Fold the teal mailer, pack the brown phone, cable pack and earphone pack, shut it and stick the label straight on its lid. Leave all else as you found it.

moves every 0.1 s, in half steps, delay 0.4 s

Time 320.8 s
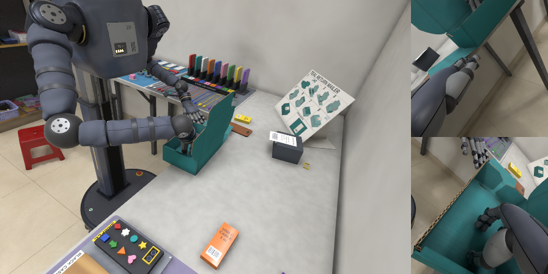C534 R502636416501600499543500590044t515516624i524575625m506575625r490541561l479540555e420586368 L498649493513596477451527583028t556397574i527357597m505349605r483355598l460377585e422592574

Rr500500501l500499501 L539462494494534499500m500495494
Ri500502500r500499502 L539460491497534500500m500494493
Rt500503500i500501500 L540460486498534501500m501495494
Rt500505500i500500501m500499500r499500500 L539460478498534501500m501495494
Rr499501498l500501499 L538460474497532500500m502495494
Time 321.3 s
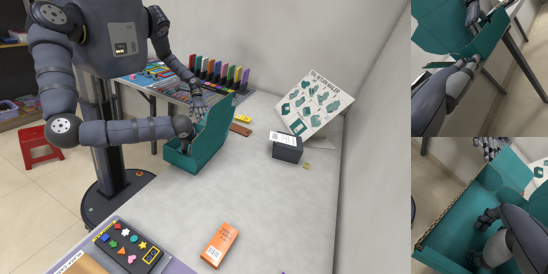C534 R502636417501600500543500590044t516516624i523574625m506575625r490541562l479540556e420586367 L506641492508593465479536591028t556397574i527357597m504350606r483355598l460377585e449583587

Ri500499500l500501498 L536462468498532501500i496500500m502495495
Rr500501498 L531470459501534502500i499500500m502497497
Rt500504500i501500500r500500499 L531476452501534502500m501498498
Rt500503500l501500500 L531480446501534502500m501498497
Rm500501500r500500501l501500501 L528482446502530499500m500499498
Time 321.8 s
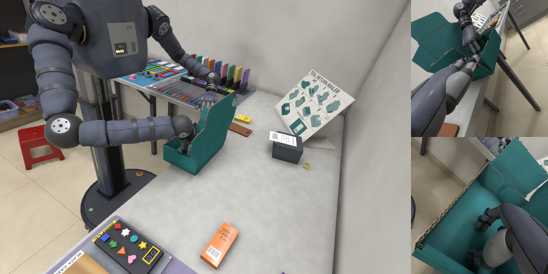C534 R502636417501600500543500590044t516516624i523574625m506575625r490541563l479539557e420586367 L516630488497593463510537592030t556397574i527357597m504346601r483355598l460377585e470583584

L518490465502518499500m500499498
Rr500500501 Lm499500499
Rt499504500 Lm499498497
Rm500499500r500500499 L502500499m498499498
Rt499505500l500500499 Lm499498496
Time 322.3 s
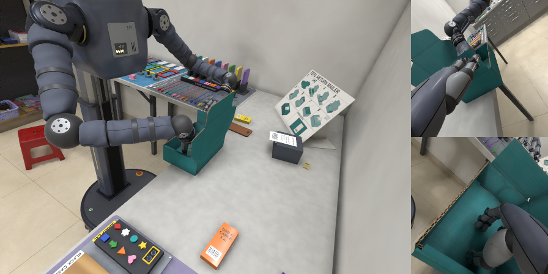C534 R502636416501600500543500590044t516516624i523575625m506575625r490541562l479540556e420586367 L523623476485593467539537585031t556397574i526357597m506344599r483355598l460377585e490587568

Lm499502503
Ri500499500r500500499 Lt510506504i500504506m500506507r500501500
Lt522530519i499514514m500513511r501525518l501508508
Lt515560537i498529523m501526517r504571519l506542520
Lt482583545i498530520m502532515r506597485l516575501
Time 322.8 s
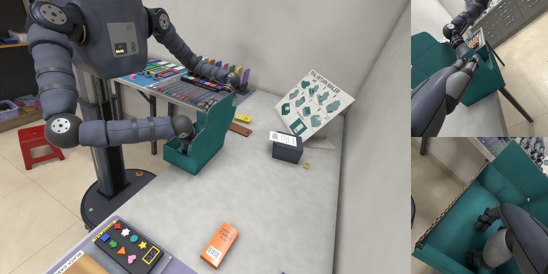C534 R502636416501600500543500590044t516516624i523575625m506575625r490541562l479540556e420586367 L524622474484593467541537584030t556397574i526357597m505346602r483355598l460377585e492588566

Lt444586531i499520512m501527510r506575450l517571468
Li500508504m501516504
Lt465530500i500505502m500513502l506509472
Lt488511498m500511502r500500494l504500491
Lt493505498m500509501l501500495
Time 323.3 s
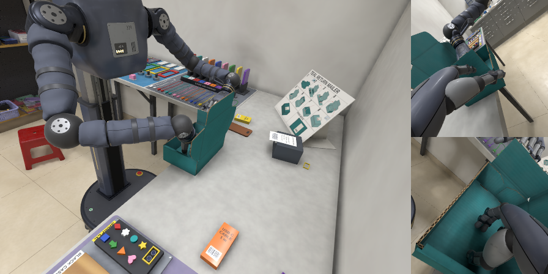C534 R502636416501600500543500590043t516516624i523575625m506574625r490541561l479540555e420586367 L524622474484593467540537584059t572452611i524383619m506373620r487428616l472421603e492588566

Rt500504500 L506500495500502500500t497500500i500501500m500504500l501500498
Rt500503500i500500501 L527492476494508502500
Rm500501500r500500501l500500501 L547482457488512507500t499496501i500501500m500501500
L534480457485510510500t499494501i500498499m500502500r500500499
Rt500503500i501501500 L506482467482504509500t500489502i500501500m500505500r500499498l500499498
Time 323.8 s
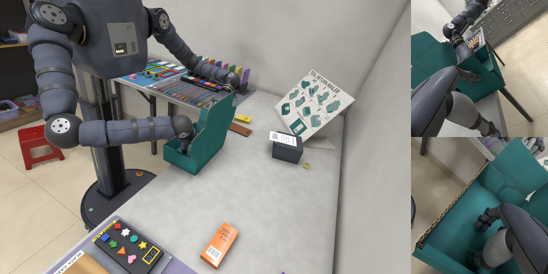C534 R502636416501600500543500590043t516516624i523575625m506574625r490541561l479540555e420586367 L524622474484593467540536584096t517512623i524397625m506398626r490460567l478461561e492588566

Rr500500501 L490488475482500509500t500481503i500504501m500509500r500500497l501500497
Rl501499501 L486494473484500508500t501479502i500506501m500510500r500500497l501500497
Rt500504500m500499500 L485502469486500509500t501474499i500509500m500512499r500500497l501499497
Rt500505500i500499500l501500500 L485506466492500506500i500506499m500509499r500500497l501499497
Rt500506500r500500498l500501499 L486508467495500504500t501486497i500505498m500508499r500500497
